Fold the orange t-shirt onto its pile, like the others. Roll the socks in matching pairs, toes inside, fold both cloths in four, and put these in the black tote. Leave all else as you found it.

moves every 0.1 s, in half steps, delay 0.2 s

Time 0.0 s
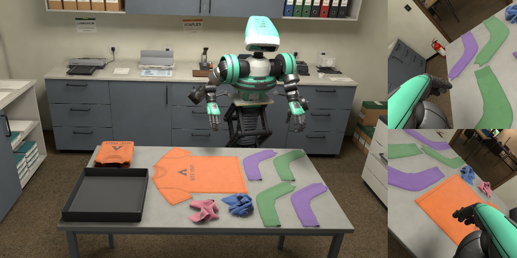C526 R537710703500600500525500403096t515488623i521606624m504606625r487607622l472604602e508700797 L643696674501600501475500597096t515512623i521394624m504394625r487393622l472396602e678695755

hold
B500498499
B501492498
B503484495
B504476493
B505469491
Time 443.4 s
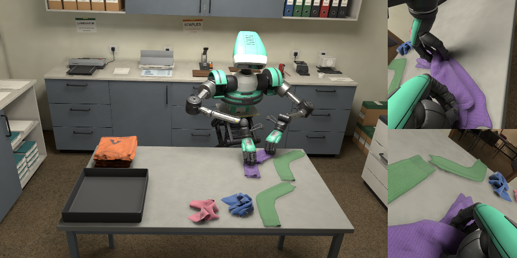C526 R588747660510599501512500401040t515520624i521572625m504579625r488571622l473573609e502686719 L620747689500600500569500572000t517454621i519440626m504444625r487448622l472446610e693706768

Lt500496499i501510497m500502499r500496500l500496500
L501498502t498510503i501502499m500497500r500492500l500495500
L502498503t497510503i500502499m500498500r500495500l500495500
L505500504t497516503i500496500m500492501r500492500l501493500
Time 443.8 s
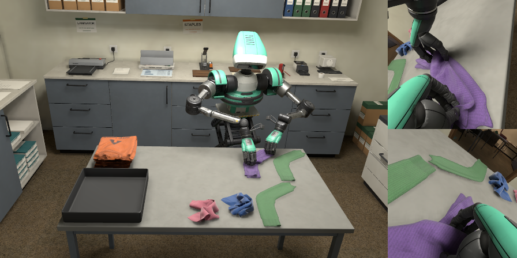C526 R588747660510599501512500401040t515520624i521572625m504579625r488571622l473573609e502686719 L620747690500600500570500571000t517456622i521441626m504444625r487445622l472443610e693706768

Rt500499501 L506500506t499507501i500498500m500498500r500498500l500497500
L505500504t500507500i500494500m500495500r500494500l500493500
L505500504t500499500i500499500m501500500r500499500l500498500
L505500504t500505500i500494500m500494500r500494500l500494500
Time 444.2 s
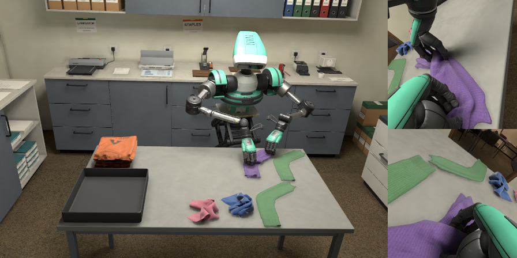C526 R588747660510599501512500401041t515519624i521572625m504578625r488571622l473573609e502686719 L621747690500600500570500571015t515469624i521439625m504439625r487438622l472437610e694706770

Rr500499500 L503498505t500501500i500499500m500499500r500499500l500499500
Rl500499500 L504498507t500506500i500494500m500494500r500494500l500494500
L506500506t500501500i500499500m500499500r500499500l500499500
L505500504t500506500i500494500m500494500r500494500l500494500
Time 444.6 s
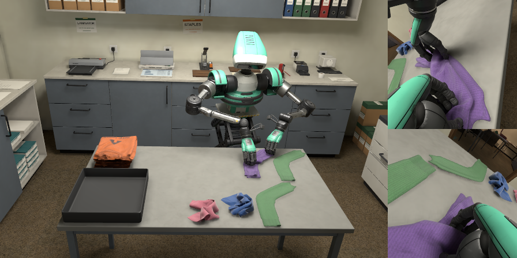C526 R588747660510599501512500401041t515519625i521572625m504578625r488571622l473573609e502686719 L622747691500600500570500571021t515471624i521435625m504435625r487435622l472433610e695706770

L505500504t500501500i500499500m500498500r500499500l500499500
L503500505t500506500i500495500m500495500r500495500l500494500
L503500505t501509500i500492500m500492500r500492500l500491500
L505498504r500492500
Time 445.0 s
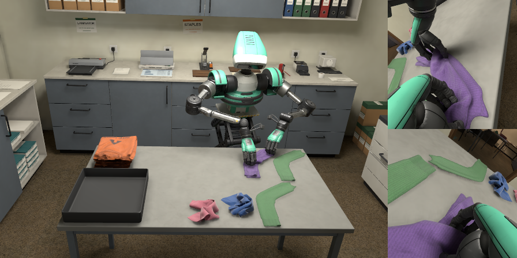C526 R588747660510599501512500401041t515519625i521572625m504578625r488570622l473572609e502686719 L623747693500600500570500571031t514476625i521430625m504430625r487430622l472428610e696706772

Lt500505500
L500500500
hold
hold
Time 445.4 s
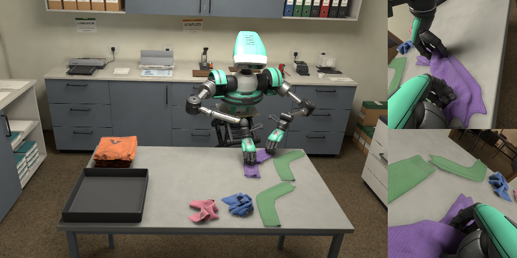C526 R588747660510599501512500401041t515519625i521572625m504578625r488570622l473572609e502686719 L624747693500600500570500571046t515484625i521423625m504422625r487422622l472420610e697706772

hold
R501496502 L500494500
R501492502 L500490500
R500486500 L500484500
R498478501500498500500 L501480502t500502500i500498500m500498500r500498500l500498500e505486497
R497474502500490500500t500496500i500504501m500503501r499505500l500505501 L501478502
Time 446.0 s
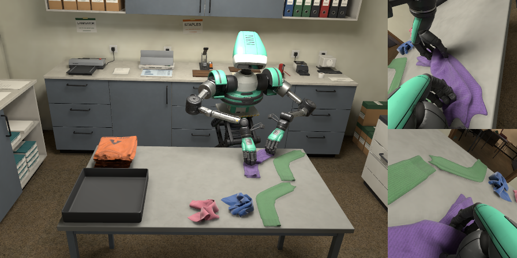C526 R588745660510599501512500401041t515519625i521573625m504578625r488570622l473572609e502685719 L624745693500600500570500571047t515484625i521423625m504422625r487422622l472420610e697705772

R495474503500484500500t500498500m500500501l500506500 L501478502500502500500
R491474508500480500500t500492500i500509500m500505500r500511500l500511500 L501480502500504500500t500502500i500498500m500498500r500498500l500498499
R488472512500478500500t500498500i500503500m500499500r500505500l500505499 L503480501500506500500t500502500i500498500m500498500r500498500
R484470517500478500500t500494500i500507500m500505500r500508500l500508500 L504480502t500503500i500497500m500497500r500497500l500497500
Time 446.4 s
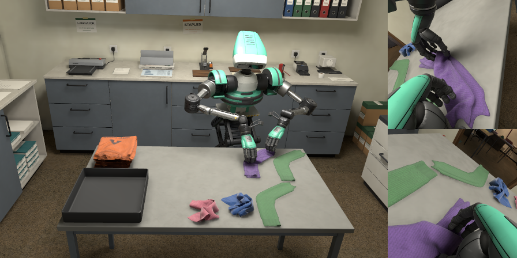C526 R587740661510599502522500402048t515516625i521578626m504580626r487576622l472579610e499683720 L624740693500600500571500571051t515486625i521420625m504420625r487420622l472417610e697703771

R482470520500480500500t500499500i500502500m500501500r500503500l500502500 L504480502500504500500
R477468524500480500500t500499500 L505480504500504500500t500504500i500496500m500497500r500496500l500497500
R474468523500480500500t500502500i500498500m500498500r500498500 L507482503500504500500t500502500i500498500r500498500
R479472520500484500500t500505500i500499500l500499500 L505486504500504500500t500503500i500497500m500497500r500497500l500498500
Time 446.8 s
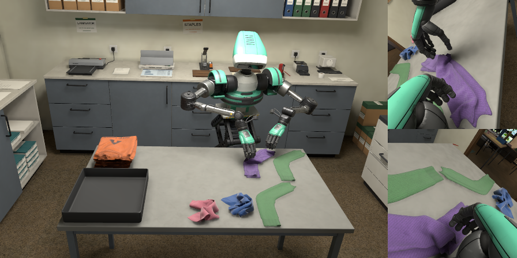C526 R584734665510599504535500406056t515512625i521582626m504583626r487583622l472585610e494681723 L625737693500600500573500568056t515489625i521418625m504418625r487417622l472414609e698702771

R486482516500488500500t500501500i500498500 L504490502
R491490508 Li500499500
R497496502
hold
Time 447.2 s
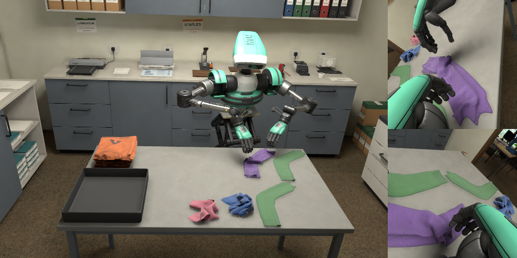C526 R580729669509599504545500411051t515514625i521581626m504581626r487581622l472583609e488679727 L626734694500600500574500567062t515492625i521415625m504415625r487414622l472412609e699701771

hold
L498504497500498500500t500498500i500502500m500502500r500502500l501502500
L493512493500496500500t500495500i500503500m500501500r500506500l501505500
L490518487500492500500t500499500i500502500m500502500r500502500l500501500
L488522484500490500500t500496500i500505500m500505500r500505500l500504500
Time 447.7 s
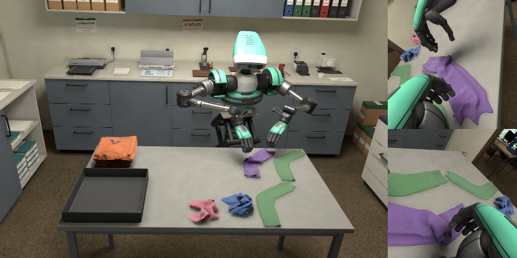C526 R580729669509599504545500411052t515514625i521580626m504581626r487581622l472583610e488679728 L626734694500600500574500567062t515492625i521415625m504415625r487414622l472413609e698701771

L489524486500490500500t500496500i500505500r500505500l500504500
L491522489500490500500t500493500i500505500m500505500l500506500
L495520491500490500500t500496500i500505500m500505500r500505500
L497520495500490500500t500496500i500505500m500505500r500504500l500503500
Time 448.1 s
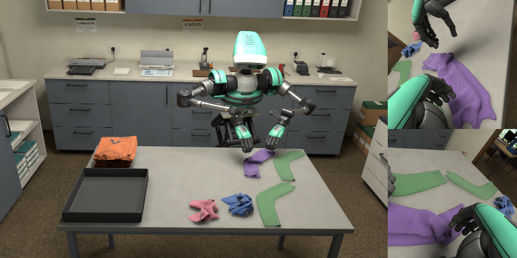C526 R580729669509599505545500411052t515514625i521580626m504581626r487581622l472583610e488679728 L623739691500600500570500572052t515487625i521420625m504419625r487420622l473418610e696703769

L499518498t500496500i500504500m500505500l500503500
L498516501t500492499i500504500m500501500
L500516500t500499500i500501500m500501500l500501500
L500514500t500501500m500501500l500501500
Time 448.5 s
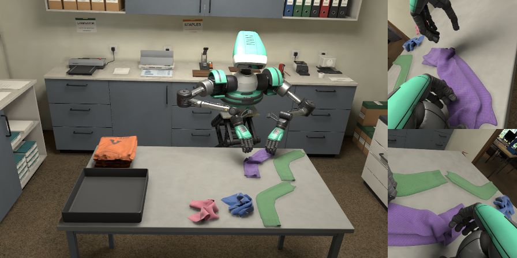C526 R580729669509599505545500411052t515514625i521580626m504581626r487581622l472583610e488679728 L622743689500600500565500576041t515482625i521426625m504425625r487425622l473423609e695705769

L500510500t500502500
L500506500
hold
hold
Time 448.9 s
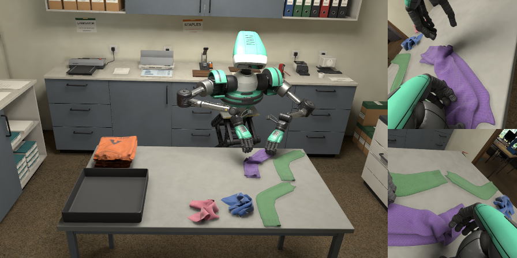C526 R580729669509599505545500411052t515514625i521580626m504581626r487581622l472583610e488679728 L622747689500600500565500576038t515480624i521427625m504427625r487426622l472424609e694706770

L500500500
hold
Lt500497500i500503500m500502500r500503500l500502500
Li500502500m500501500r500507500l500506500
L497500499t501489498i500506499m500503499l500506500
L496500498t500497500i500504500m500504500r500503500l500502500
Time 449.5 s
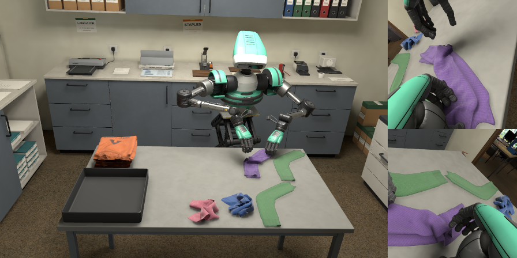C526 R580729669509599505545500411052t515514625i521580626m504581626r487581622l472583610e488679728 L622747689500600500565500576034t515478624i521429625m504428625r487429622l472427609e694706770

Lt500497500i500505500r500504500l500504500
L498498497i500504500m500504501l500504500
Lt500498500i500505500m500504500r500506500l500505500
L496500498t500497500i500505500m500505500l500505500
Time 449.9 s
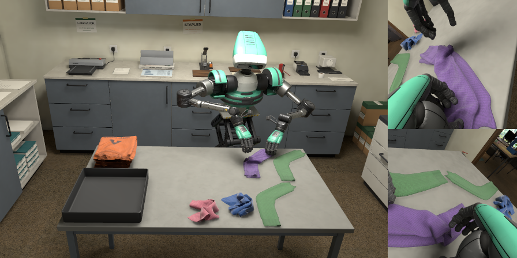C526 R580729669509599505545500411052t515514625i521580626m504581626r487581622l472583610e488679728 L622747689500600500565500576025t515473624i521434625m504432625r487434622l472432610e694706769

Lt500494500i500504500m500505500r500506500l500506500
L498500497t500497500i500505500m500505500
Lt499497500i500505500m500505500r500506500l500506500
Lt499497500i500505500m500505500r500506500l500506500
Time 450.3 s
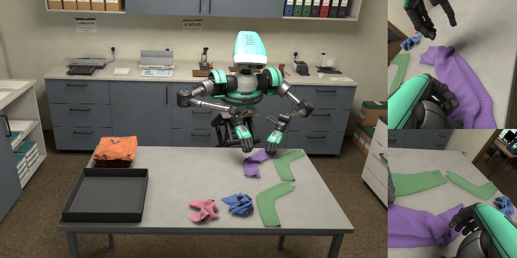C526 R580729669509599505545500411052t515514625i521580626m504581626r487581622l472583610e488679728 L621747688500600500565500576016t516469624i521439625m504438625r487440622l472438610e693706769

Li500505500m500505500r500506500l500506500
Lt500496500i500505500m500505500r500506500l500506500
Lt500496500i500506500m500505500r500506500l500506500
Lt500496500i500506499m500505500r500505500l501505499
